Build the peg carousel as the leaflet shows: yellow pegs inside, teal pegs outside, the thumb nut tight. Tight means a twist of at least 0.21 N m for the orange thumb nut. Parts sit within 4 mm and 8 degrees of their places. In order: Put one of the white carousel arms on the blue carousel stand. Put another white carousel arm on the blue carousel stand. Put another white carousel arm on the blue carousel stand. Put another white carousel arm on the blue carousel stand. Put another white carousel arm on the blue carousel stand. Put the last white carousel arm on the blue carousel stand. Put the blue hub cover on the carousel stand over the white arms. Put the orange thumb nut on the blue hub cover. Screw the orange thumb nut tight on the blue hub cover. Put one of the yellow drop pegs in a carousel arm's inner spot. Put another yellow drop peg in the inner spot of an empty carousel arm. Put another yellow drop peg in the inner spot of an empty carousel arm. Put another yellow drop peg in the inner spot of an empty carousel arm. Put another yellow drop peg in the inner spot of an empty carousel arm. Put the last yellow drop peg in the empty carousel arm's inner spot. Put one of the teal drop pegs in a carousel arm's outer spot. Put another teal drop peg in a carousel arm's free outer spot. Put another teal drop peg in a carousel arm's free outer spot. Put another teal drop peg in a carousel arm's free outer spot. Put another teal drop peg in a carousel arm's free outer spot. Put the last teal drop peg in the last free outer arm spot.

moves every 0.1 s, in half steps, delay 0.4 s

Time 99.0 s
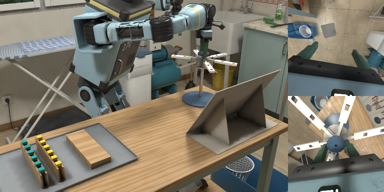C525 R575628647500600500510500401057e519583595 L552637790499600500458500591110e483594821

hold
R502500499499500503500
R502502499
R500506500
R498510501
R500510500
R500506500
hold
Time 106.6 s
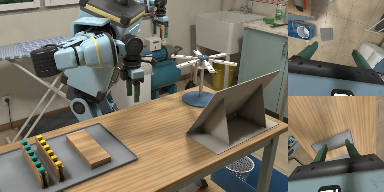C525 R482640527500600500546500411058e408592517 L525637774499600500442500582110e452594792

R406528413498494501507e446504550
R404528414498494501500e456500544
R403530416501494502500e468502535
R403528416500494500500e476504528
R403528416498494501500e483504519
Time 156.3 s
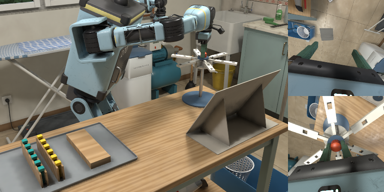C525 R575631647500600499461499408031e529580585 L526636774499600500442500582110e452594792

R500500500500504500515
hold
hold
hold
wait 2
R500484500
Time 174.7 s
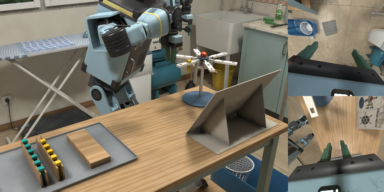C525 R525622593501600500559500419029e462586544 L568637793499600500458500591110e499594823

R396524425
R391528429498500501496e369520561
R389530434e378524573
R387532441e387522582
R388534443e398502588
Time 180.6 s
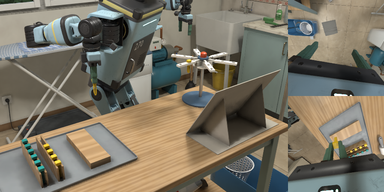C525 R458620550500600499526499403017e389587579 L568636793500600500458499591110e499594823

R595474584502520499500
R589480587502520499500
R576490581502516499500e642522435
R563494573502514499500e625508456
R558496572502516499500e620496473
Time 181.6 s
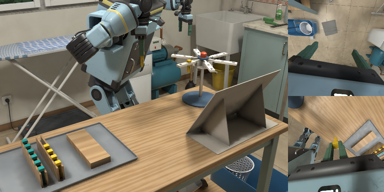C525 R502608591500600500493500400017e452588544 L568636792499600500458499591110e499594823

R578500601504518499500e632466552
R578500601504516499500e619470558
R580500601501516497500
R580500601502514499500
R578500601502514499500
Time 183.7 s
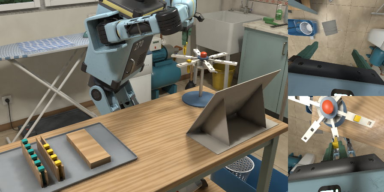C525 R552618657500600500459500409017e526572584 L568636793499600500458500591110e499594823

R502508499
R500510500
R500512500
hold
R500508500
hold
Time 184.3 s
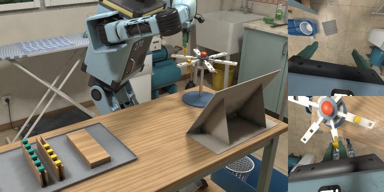C525 R553620656500600500459500409017e526573584 L568636793499600500458500591110e499594823

hold
R500502500
R501498502
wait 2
R498502501
hold
R500502500
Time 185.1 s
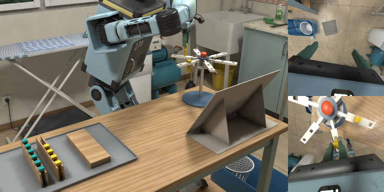C525 R553620656500600500459500409017e526573584 L568637793499600500458499591110e499594823

R501502502
R501504502
R500504500
hold
hold
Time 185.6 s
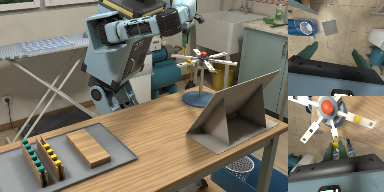C525 R552620657500600500459500409017e526573584 L568636793499600500458500591110e499594823

hold
R500516500
R501530497
R501540497
R500542500
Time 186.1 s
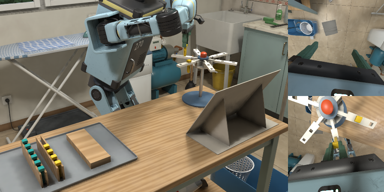C525 R552621657500600500459500409017e526574584 L568636793499600500458500591110e499594823

R501538502
R500530500
R500520500
R500512500500500500514
R500506500500500500512
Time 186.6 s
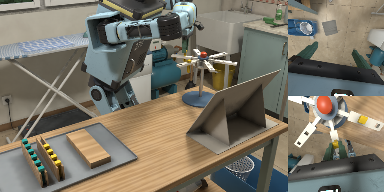C525 R553631657500600500460500409017e527579583 L568636793499600500458499591110e499594823

hold
hold
hold
hold
R499474498
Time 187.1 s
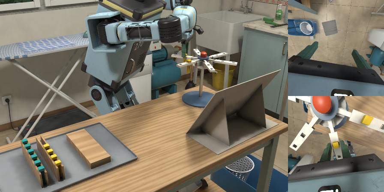C525 R552633657500600500460500409029e527581583 L568636793499600500458500591110e499594823

R497448492500498500500e491466499
R482434468500494500500
R463436441500492500500
R449454414500490500500
R441474396498488501500
R437490391498486501500
R434496390500486500500
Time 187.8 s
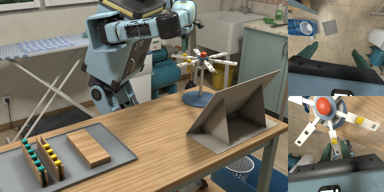C525 R550622652500600500462500407029e521574577 L568637793499600500458500591110e499594823

R433500388498486501500
R433502388498484501500e375522433
R434502390498482501500e366522443
R432504391498482501500
R429508394499482503500
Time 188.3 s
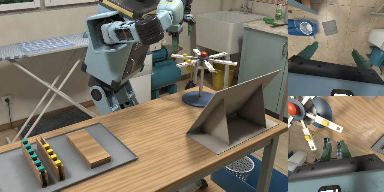C525 R534617624501600500473501404029e495578554 L568637793499600500458500591110e499594823

R425510395499482503504
R419514402498480501500
R414520406498480501497
R411526413498480501500
R406530419498480501500
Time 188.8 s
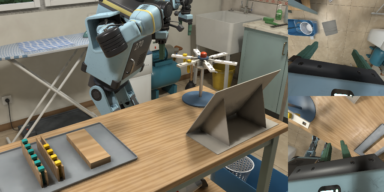C525 R514618592500600500491500400033e457586544 L568636793499600500458500591110e499594823

R403532423498480501500
R402534425498480501500e371520573
R400534426498480501500
R403536427498480501500
R401536428499480503504e419492581
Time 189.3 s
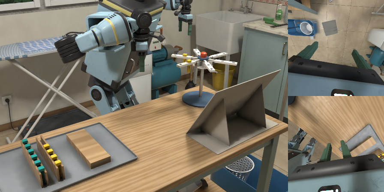C525 R492625571500600500508500400030e416591554 L568636793499600500458500591110e499594823

R401534428499480503500
R400534426498480501497
R402536425498480501500e461506555
R402536425498482501500e473508542
R403536427498482501500e480506533
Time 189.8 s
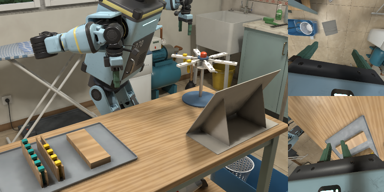C525 R463635550500600501527501404034e391593576 L568637793499600500458500591110e499594823

R403534427498482501500e489506521
R403534427498484501500e495506510
R405538426498486501500e500506500
R407542427498486501500e507508489
R411550431498486501500e510512481
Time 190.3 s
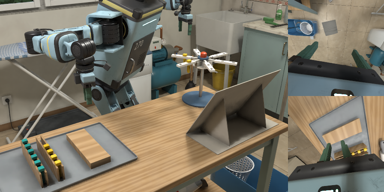C525 R437645530500600500543500410031e384594587 L568637793499600500458500591110e499594823

R419560436500488500500e514516476
R442570451498490501500e516518473
R467574467498492501500e515522477
R487558483e510520488
R500540494498498501500
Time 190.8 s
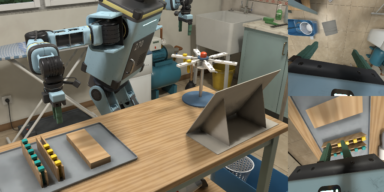C525 R411657512501600501554500416031e385597584 L568636793500600500458500591110e499594823

R502522499
R502508499
R502502499500500500500
hold
hold
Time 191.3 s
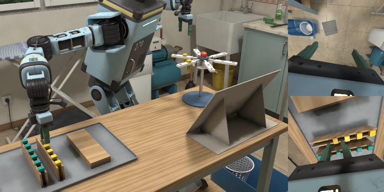C525 R407671507500600500557500418031e387601581 L568637793499600500458500591110e499594823

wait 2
R498508501500502500500
R496518501
R496520501
R498520501
R500518500
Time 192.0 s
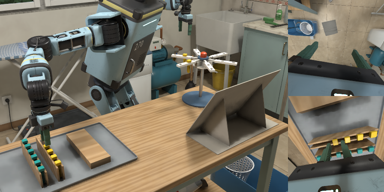C525 R406673507500600500556500417031e388601581 L568637793499600500458500591110e499594823

R500514500
hold
R500502500
R502502499500500500478
hold
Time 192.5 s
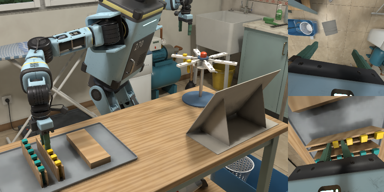C525 R406677507500600500556500417031e388602581 L568636793499600500458499591110e499594823

R500502500
hold
hold
hold
R500474500
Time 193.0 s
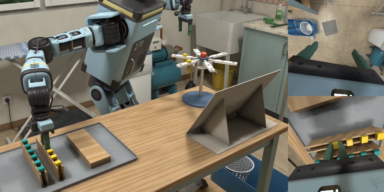C525 R406677507500600500556500417017e388602580 L568637793499600500458500591110e499594823

R500444500e493488509
R503416503e491480510
R509400507500498500500e491472510
R534398524500494500500e488470515
R564410540500490500500e489476517
R586430554502486499500e492482514
R597450562502486499500e495488508
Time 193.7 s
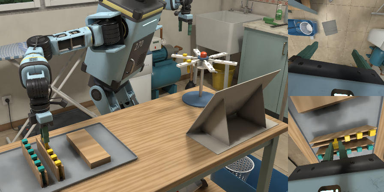C525 R407661508500600499557499418017e386598583 L568636793499600500458499591110e499594823

R603460567502484499500e500492500
R606466570502484499500e505496492
R609470571502482499500e512498481
R608470569502480499500e517496470
R608470569502480499500e525496459
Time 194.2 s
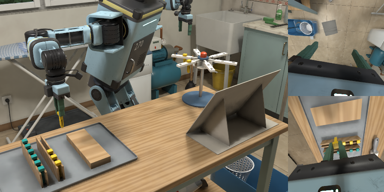C525 R429643522500600499566499425017e384593586 L568636793500600500458499591110e499594823

R608470569502480499500e535498449
R608470569502478499500e543496442
R607470571502478499500e556498433
R609470571502478499500e571496425
R608468569502478499500e588494421
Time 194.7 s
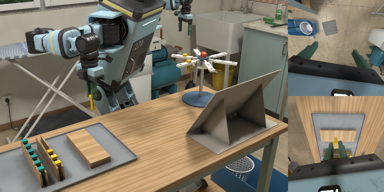C525 R454635539500600499577500436017e390592577 L568636793499600500458499591110e499594823

R606470570502478499500e601500420
R606468570501476497500
R606468570502476499500
R606470570502478499500
R604470568502478499500
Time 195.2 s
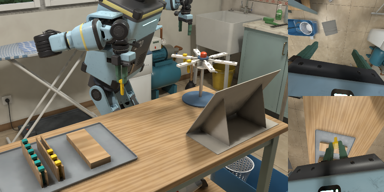C525 R485626560500600500589500455017e411591557 L568636793499600500458499591110e499594823

R604468568500478500500
R604468568500478500500e649480488
R606470570501478497500e639460507
R605472570501480497500e622444519
R605472570501480497500e614438531
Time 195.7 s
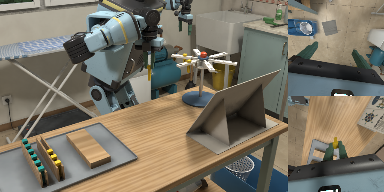C525 R510618576499600500596501473017e450590544 L568636793499600500458499591110e499594823

R606476568499482498500e611446540
R608482569500482500500e612462549
R608490569502484499500e608474556
R606494570501484497500
R606500570501486497500
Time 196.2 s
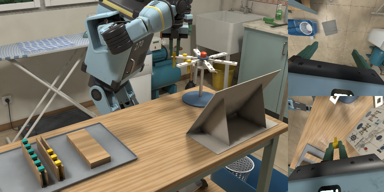C525 R542610597500600500600500494017e484576550 L568636793499600500458499591110e499594823

R603506567499488498500
R586526554499490498500
R563538539501492497500
R533542515
R511538502
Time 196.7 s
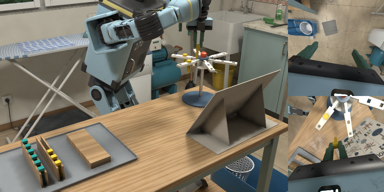C525 R570608616499600500600501507017e512572568 L568636793499600500458499591110e499594823

R501524497
R499512498
hold
hold
hold
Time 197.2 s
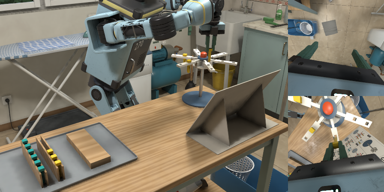C525 R578617621500600500599500511017e519576573 L568636792499600500458499591110e499594823

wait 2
R498500501
R497502503
R499506503
R500510500
R500512500
R500512500
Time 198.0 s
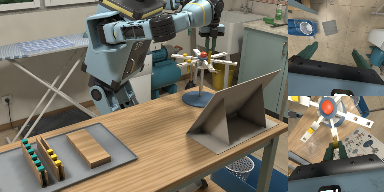C525 R578618622500600500599500511017e519577573 L568636793499600500458500591110e499594823

hold
hold
R500500500
hold
R500502500
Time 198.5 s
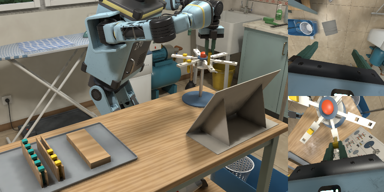C525 R578620622500600500599500511017e519578573 L568637793499600500458499591110e499594823

R500514500
R500528500
R500540500
R500540500
R500538500
R500530500
R500522500
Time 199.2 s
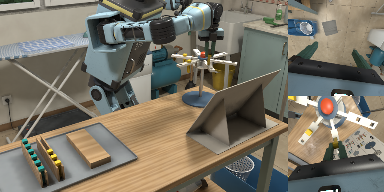C525 R578626622500600500599500511017e519581572 L568637793499600500458499591110e499594823

R500512500498500501515
R500504500498500501512
hold
R500500500
hold
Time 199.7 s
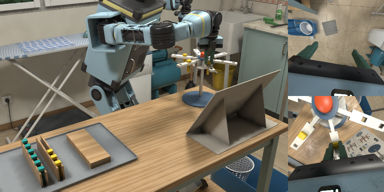C525 R578633622500600500599500511017e519584571 L568636793499600500458500591110e499594823

hold
R497474497
R488450491502502499500e486472490
R460446472502506499500e463468469
R428462450500508500500
R409478431500512500500
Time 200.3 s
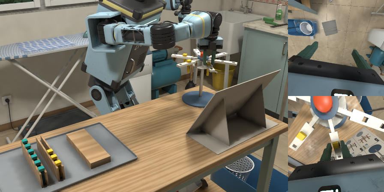C525 R578631621500600500599500511029e519584571 L568637793499600500458499591110e499594823

R400492424500514500500
R395500423501514502500
R395506423499516503500
R397514423499518503500e380510450
R397518423501518502500
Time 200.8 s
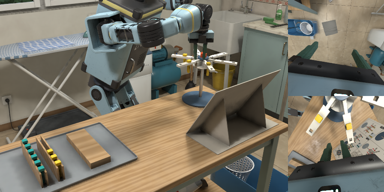C525 R559622607501600500600499502029e501580557 L568637792499600500458500591110e499594823

R396520425501520502500
R396522425501520502500
R398524425498520501500
R398526425498522501504
R398526425499522503500
